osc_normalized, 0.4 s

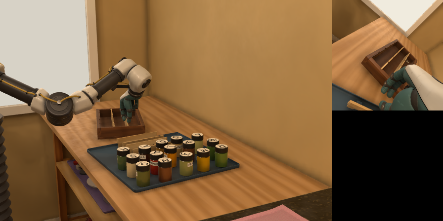R 500 -474 116, 3 6 -100, 47 88 7, 12, tips 14 33 124, 23 60 125, 6 60 125, -10 40 66, -21 39 60. Base. Camera -819 -1698 637, 76 59 -26, 61 -79 -1

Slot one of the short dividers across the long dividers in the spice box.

[-0.035, -0.043, 0.004, 0.006, -0.004, 0.091, 0.75, 0.000, 0.000, 0.000, 0.000, 0.000, 0.000, 0.000, 0.000, 0.000, 0.000, 0.000, 0.000, 0.000, 0.000, 0.000, 0.000, 0.000, 0.000]
